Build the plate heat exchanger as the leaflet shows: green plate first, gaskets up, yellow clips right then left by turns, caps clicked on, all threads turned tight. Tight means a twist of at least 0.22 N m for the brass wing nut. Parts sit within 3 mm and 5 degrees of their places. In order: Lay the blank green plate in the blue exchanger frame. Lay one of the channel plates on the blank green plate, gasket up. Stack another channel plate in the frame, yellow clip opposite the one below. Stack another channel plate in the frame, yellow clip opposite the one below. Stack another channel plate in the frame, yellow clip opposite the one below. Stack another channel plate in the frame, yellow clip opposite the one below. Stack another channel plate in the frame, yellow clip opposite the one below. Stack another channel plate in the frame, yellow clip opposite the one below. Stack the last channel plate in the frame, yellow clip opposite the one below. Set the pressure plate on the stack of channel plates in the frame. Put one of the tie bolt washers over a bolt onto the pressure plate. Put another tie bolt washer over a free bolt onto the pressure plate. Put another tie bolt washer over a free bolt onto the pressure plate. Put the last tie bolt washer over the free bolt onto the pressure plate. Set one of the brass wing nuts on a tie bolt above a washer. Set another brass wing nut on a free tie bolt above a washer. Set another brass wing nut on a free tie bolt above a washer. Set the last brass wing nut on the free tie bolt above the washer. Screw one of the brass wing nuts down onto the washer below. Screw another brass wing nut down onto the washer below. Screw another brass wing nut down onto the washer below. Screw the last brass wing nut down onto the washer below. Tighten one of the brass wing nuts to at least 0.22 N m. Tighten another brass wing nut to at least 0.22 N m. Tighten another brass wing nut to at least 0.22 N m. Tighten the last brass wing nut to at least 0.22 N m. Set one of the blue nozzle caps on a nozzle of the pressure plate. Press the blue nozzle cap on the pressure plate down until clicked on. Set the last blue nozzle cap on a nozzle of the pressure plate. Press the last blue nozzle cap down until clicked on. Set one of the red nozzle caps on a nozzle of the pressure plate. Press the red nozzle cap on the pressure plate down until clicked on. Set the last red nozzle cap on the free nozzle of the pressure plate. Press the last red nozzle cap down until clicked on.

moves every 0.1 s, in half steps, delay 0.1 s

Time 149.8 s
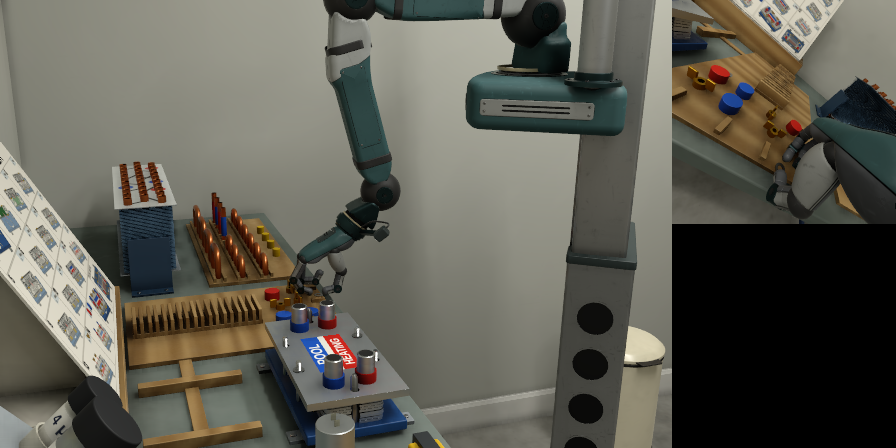C516 R491634580495600495401495489006t518532606i518562608m507544574e507496587

R498506500t500498500i500495500
R498508500t500500499i500498499
Rt501502499i500498499m500500497
hold
Rm500500497
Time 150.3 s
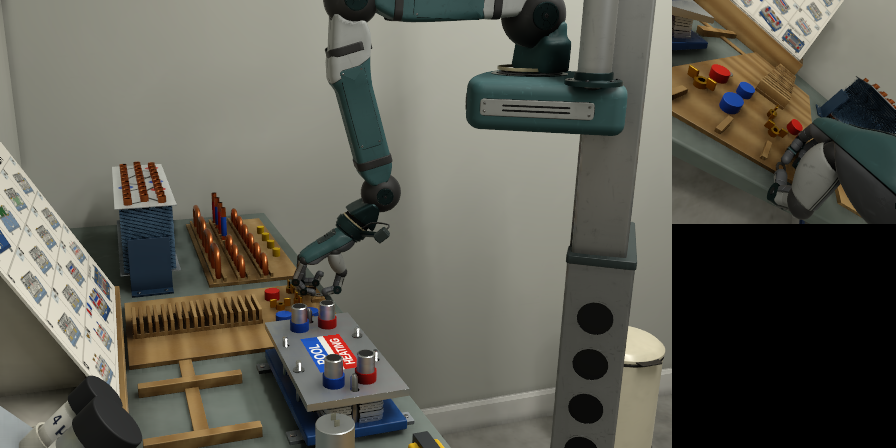C516 R491634580495600495401494489004t517532606i518558607m507544573e507496587

Rm500500497
R498504500
R500488500m500500497
R499468496
R497442484500496500500t500503499i500496499m500500497
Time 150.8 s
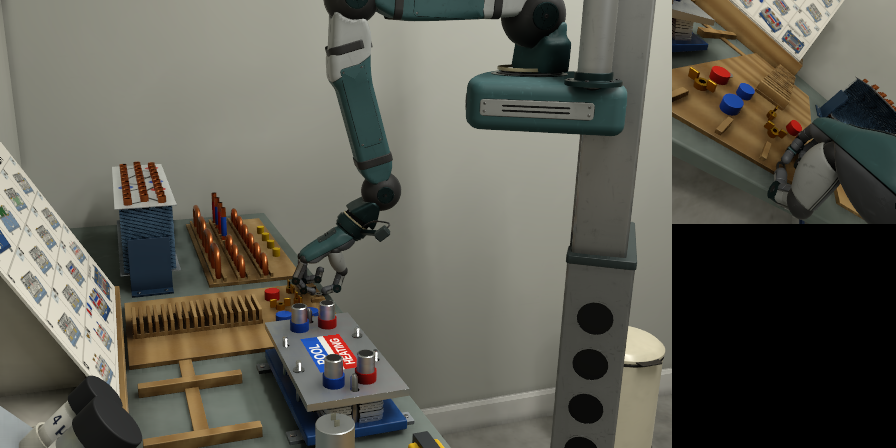C516 R491632580495600495401495489003t518533606i518558608m507544568e507496587

R495422464500492500500i501496499m500500497
R491424431498484500500
R489440400498478500500i501496498m500501498
R487450382498474498500
R486450376498476498500
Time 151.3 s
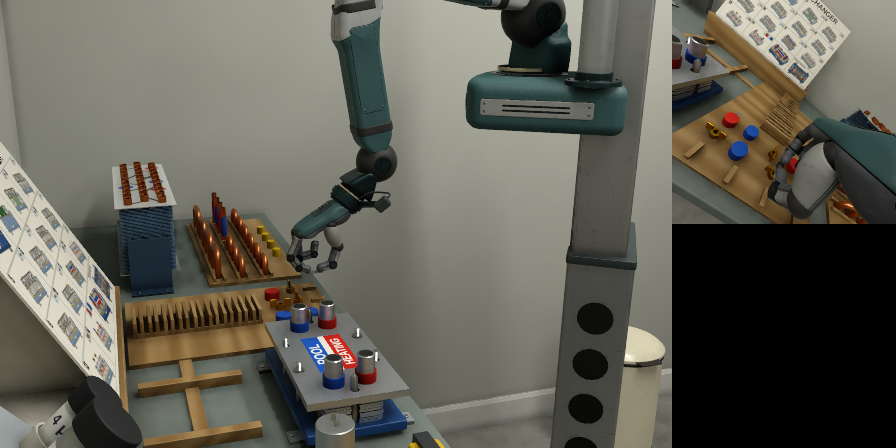C516 R489616564496600493403494476003t518533606i519558608m507545565e512479578

R486448376498478498500
R488450376498478498500
R488456374498478498500
R487466370498480498500
R487480368496482499500
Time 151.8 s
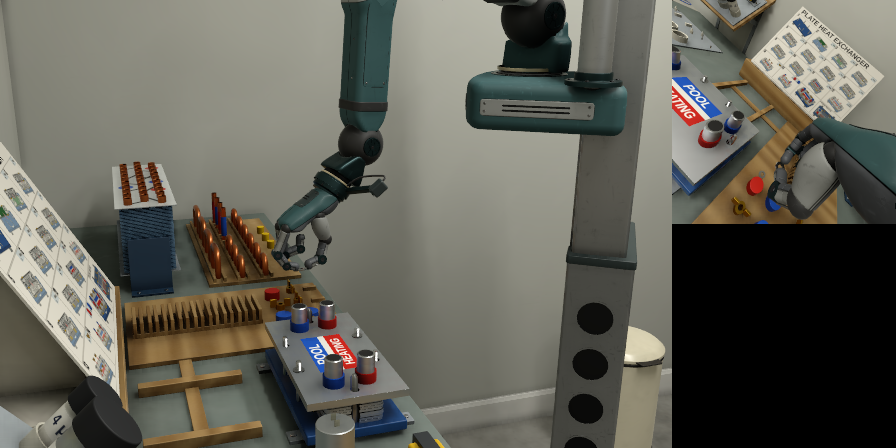C516 R485604533499600491410495457003t518533606i519558608m507545564e523467563

R486490366496484499500
R489496368498484498500
R488504374498486498500
R491528400498490498500
R495554434498494498500
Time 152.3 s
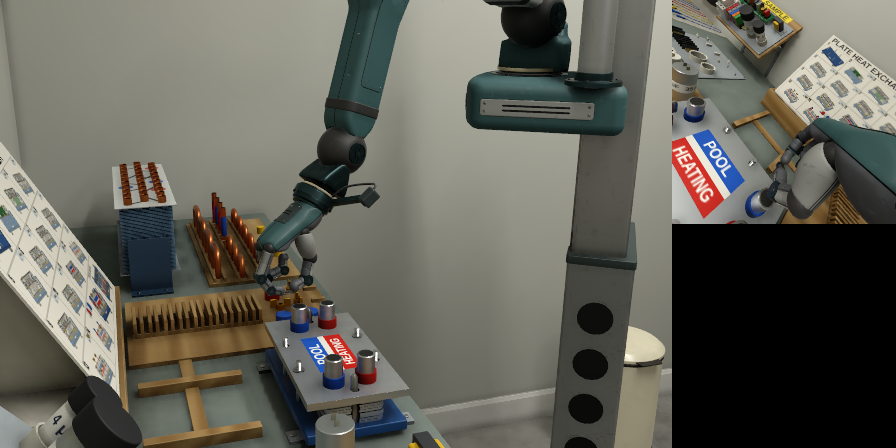C516 R481603501502599489416496445003t518533606i519558608m507545564e530471551

R498556468
R498544490
R500524500
hold
R502500502
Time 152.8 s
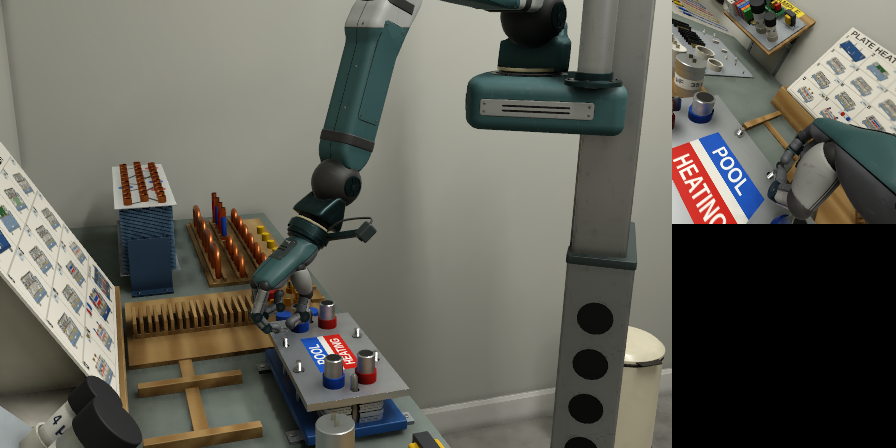C516 R480613494503599488417496444003t518533606i519558608m507545564e529483545

hold
R500500502
R500506500
R500514500500498502500
R500518500
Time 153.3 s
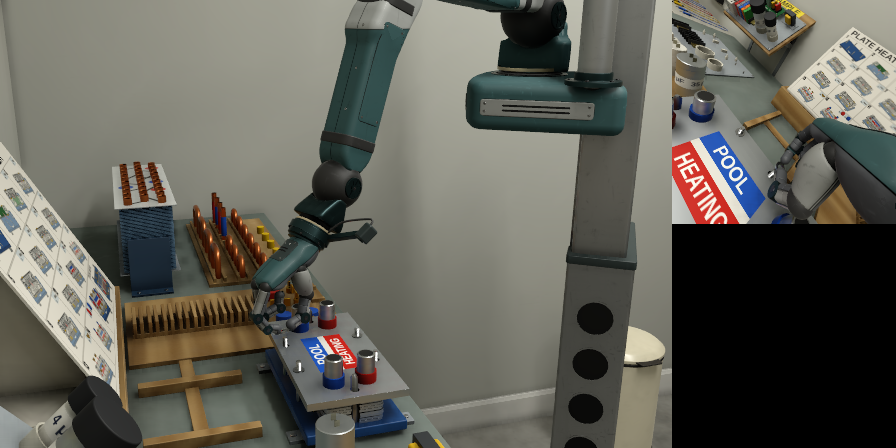C516 R480614494503599488417496444003t518533606i519558608m507545564e529484545

R500520500
R500520500
R500518500t500502499
R500512500t500501500i500499500
Rt500499500i500501500
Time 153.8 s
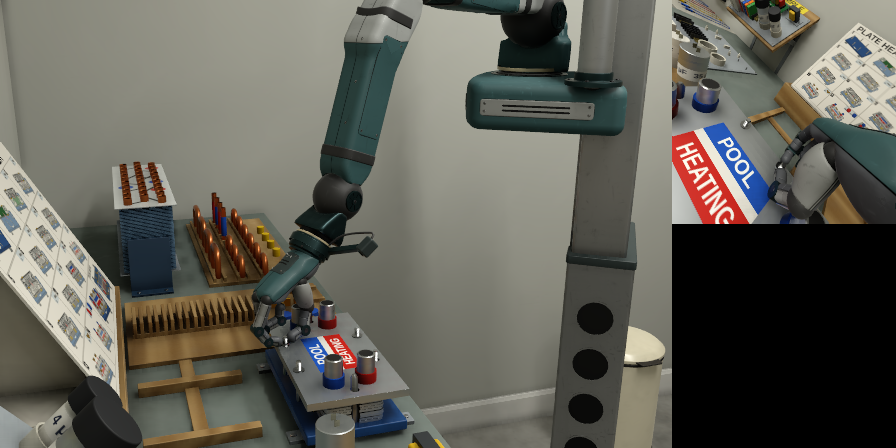C516 R480619494502599489418495443003t518533606i519558608m507545564e528488545

Rt500497500i500504500
Rt500496500
hold
hold
R500484500
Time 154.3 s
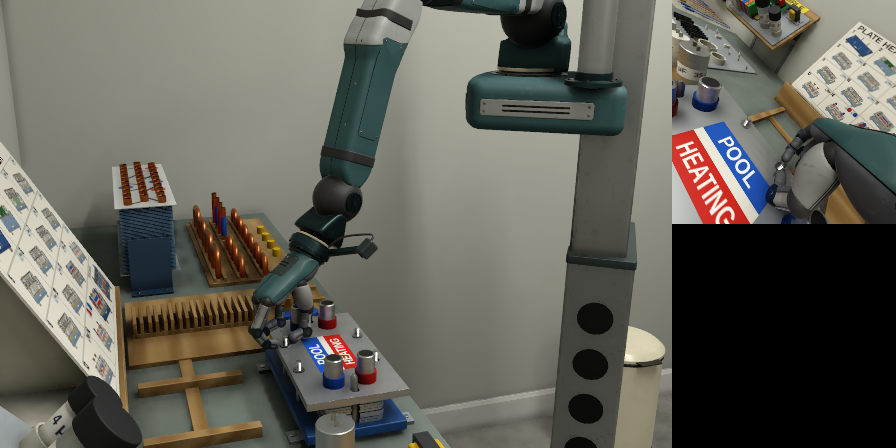C516 R480619494502599489418495443008t518530606i519562608m507545564e528489545

R500462500
R500426502t500501500i499501500m500499503
R502404512502500500500m500499505
R504422552509504494500t500502500m500499507
R507456597514508489500m499500506
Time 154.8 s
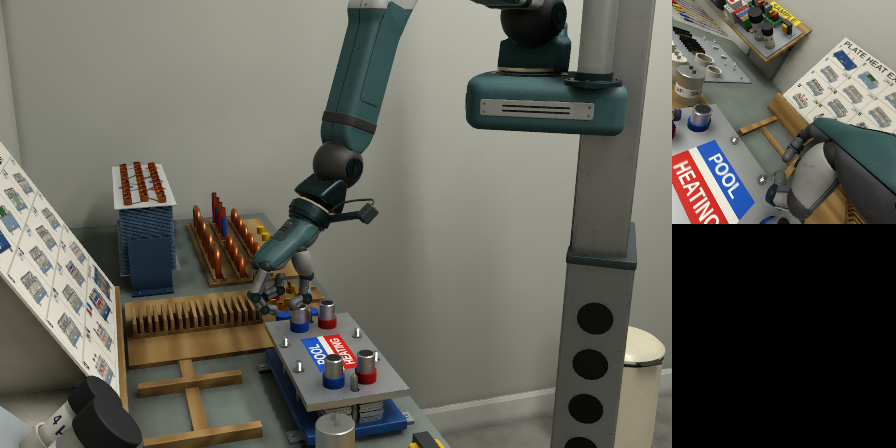C516 R480604496502599489418496443008t518530606i518563608m507544568e530477547

R506484627517512484500m499500505
R506500635519514482500m500500502
R509530629517514482500m500500502
R506560615515512485500
R503588589512510488500
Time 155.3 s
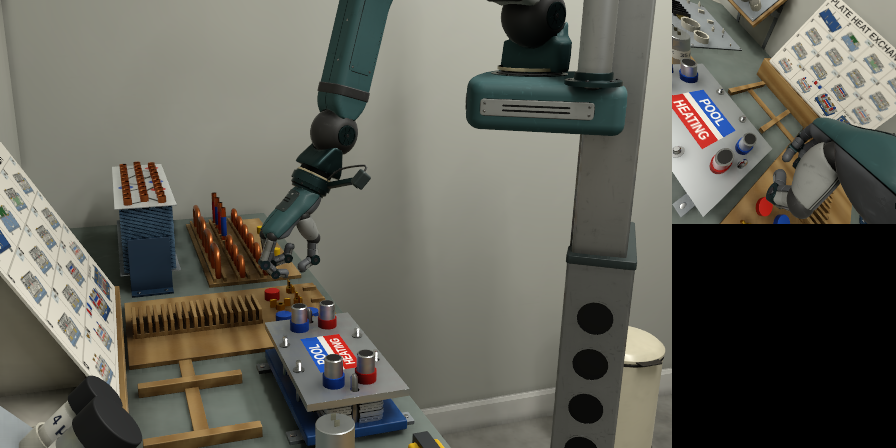C516 R484604527515599502413514453007t518531606i518563608m506543574e527465559

R500598561509508492500
R501584535503504495500
R499556516
R497526507500500500500
hold
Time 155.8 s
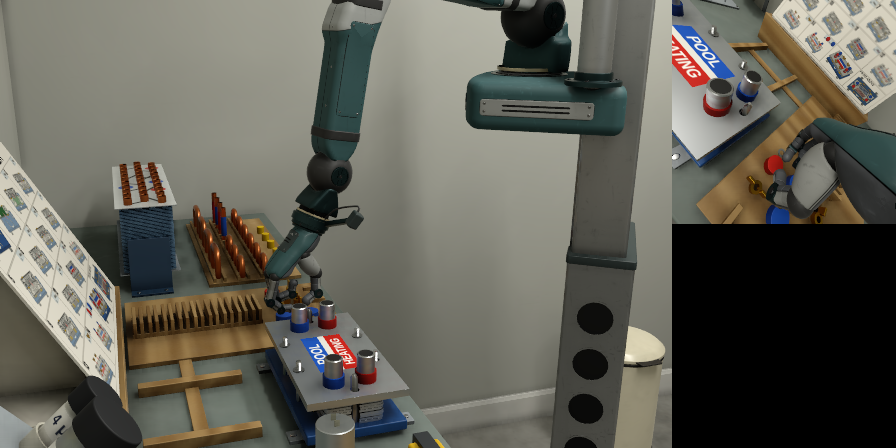C516 R484623538520598506412521458007t518532606i518563608m506543574e518480562

hold
hold
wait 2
R504514501
R507526503
R507530503
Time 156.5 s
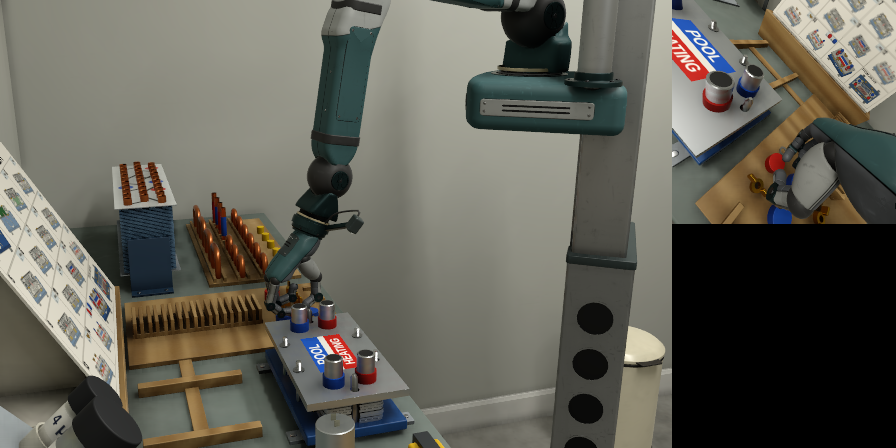C516 R484625538520598506412521458007t518532606i518563608m506543574e518482562

R506524501
R511514496500498500500
R519508492500496500500
R524506489500494500500
R526504489
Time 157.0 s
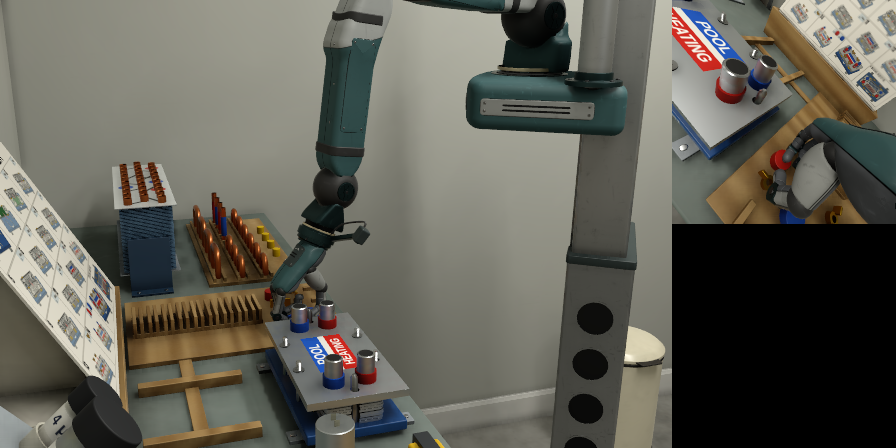C516 R487629537519598506412520456006t518532606i518561607m506543574e518486560

R526504489502494498500i499502502
R522504490i499503502
R515496493
R505486495500498500500
R497478496
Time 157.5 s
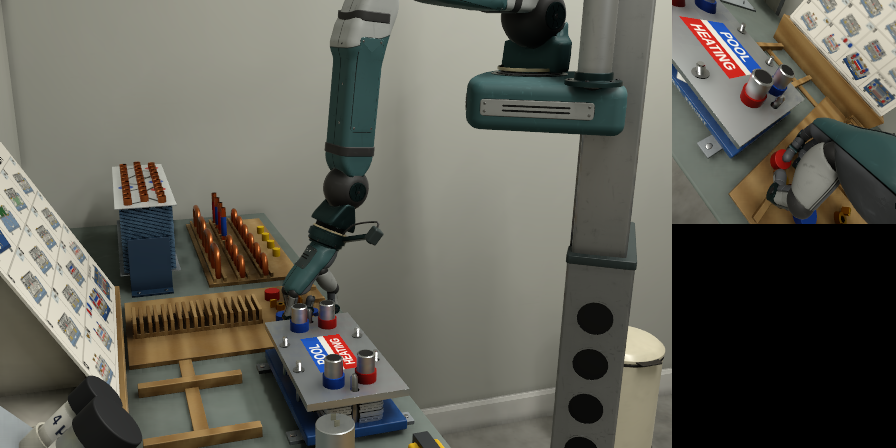C516 R492628535520598507414521454007t518532606i518563608m506544574e520485557

R495476497500500500500i500499500
R498484498i500499499
R500494502
hold
hold
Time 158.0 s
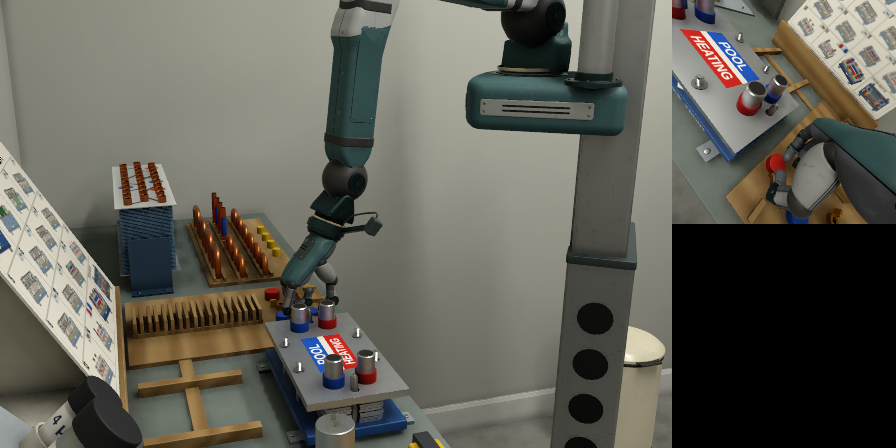C516 R491624534520598507414521453007t518531606i518563608m506544574e520481558

R498486500
R492474500498502502500
R465472501492504514500
R442484503487506525500
R427506504483508530500
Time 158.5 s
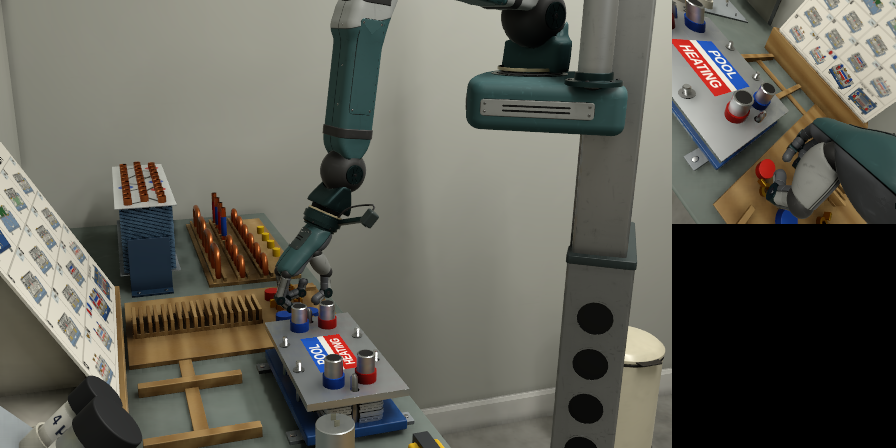C516 R486620534514599504412514454007t518531606i518563608m506544574e521478559

R431524503483508528500
R456534503489506518500
R480532502
R496522501499500504500
hold
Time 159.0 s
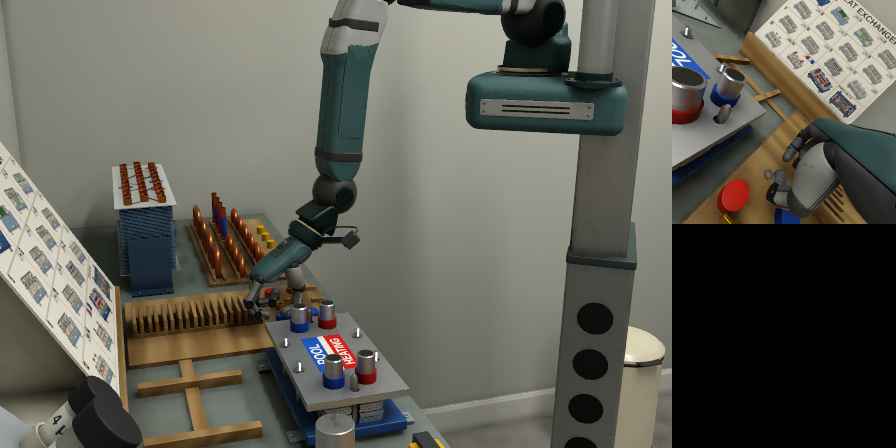C516 R474626534498600494409496458007t518532606i518563608m506544574e516488562

hold
hold
R498508500
R498520500
R498528500
R500530498
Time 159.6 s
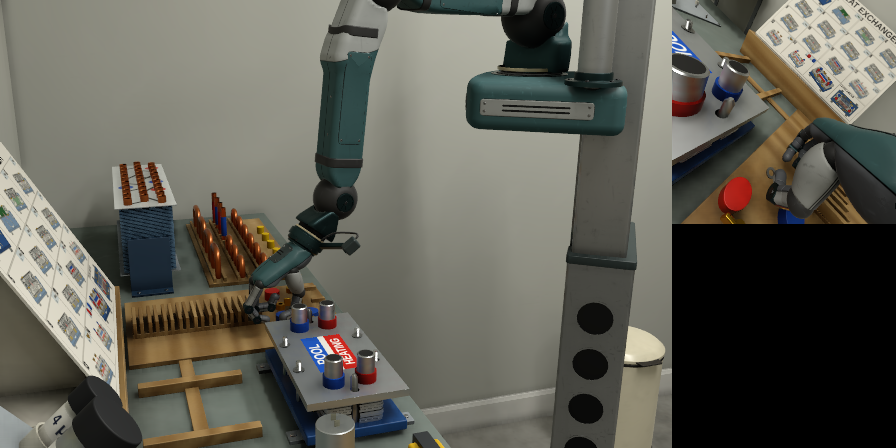C516 R474628534497600494409495458007t518532606i518563608m506544574e516491562

R500524498
R500518498t500504500i501495500
R500510500
R500506500i501495500
R498506500t500499500i500499500
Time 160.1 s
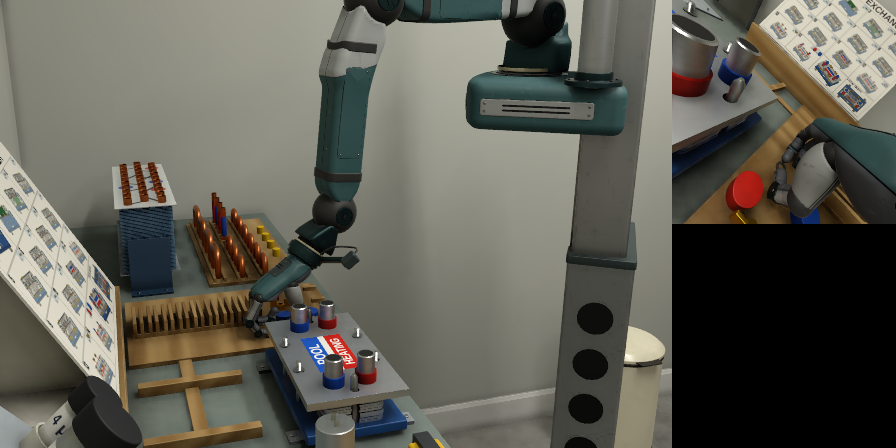C516 R474634534497600494409495458003t518534606i518560608m506544574e515496561

R498508500t500500499i500498498m500500499
Rt500501499i500497498m500500497
hold
Rt500502500m500500497
Rm500500497
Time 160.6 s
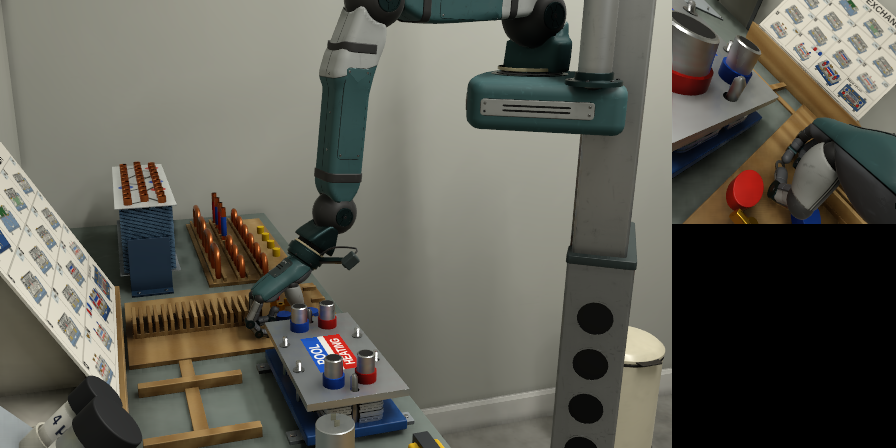C516 R474634534497600494409495458003t518534605i518559607m506544572e515497561

R500502500
R500488500m500500497
R500466500
R504432497t500503499i501496498m500500497
R508404490500498500500i501496499m500500497
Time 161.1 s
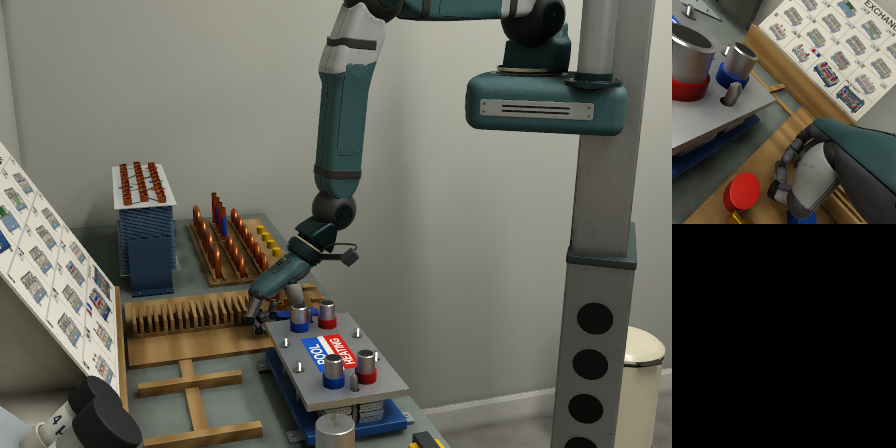C516 R473631534497600494409495458003t518534606i518559607m506544568e515494561

R518388476500494500500m500501498
R529386462500490500500
R547408438500486498500
R563438416500480498500m500500499
R575470402500476498500
